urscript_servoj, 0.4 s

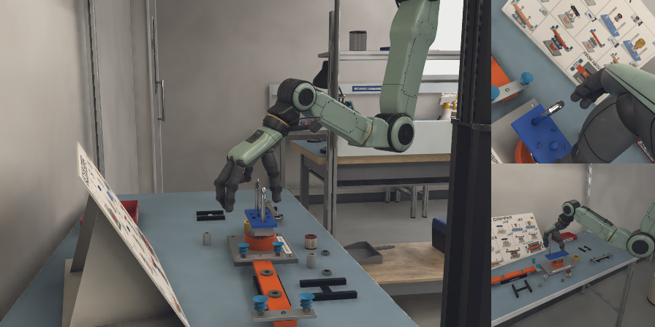R joints -38 7 108 -7 -79 3, 506 317 125, 2 -8 -100, 85 53 -2, 106, tips 20 -8 149, 30 118 150, 8 117 149, -14 48 79. Torso joints 793. Base. Camera 425 1383 389, 9 -98 -17, -100 -9 -1
servoj([-0.6585, 0.1236, 1.8819, -0.1227, -1.3869, 0.0591])
rq_move(21)
set_thumb([0.020, -0.008, 0.149])
set_index([0.030, 0.118, 0.150])
set_middle([0.008, 0.117, 0.149])
set_ring([-0.014, 0.048, 0.079])
set_torso([0.793])
set_base([0.000, 0.000, 0.0000])

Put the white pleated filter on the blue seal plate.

servoj([-0.6949, 0.1202, 2.0568, -0.1661, -1.5620, 0.1228])
rq_move(93)
set_thumb([0.020, 0.011, 0.149])
set_index([0.030, 0.101, 0.150])
set_middle([0.008, 0.099, 0.150])
set_ring([-0.014, 0.048, 0.080])
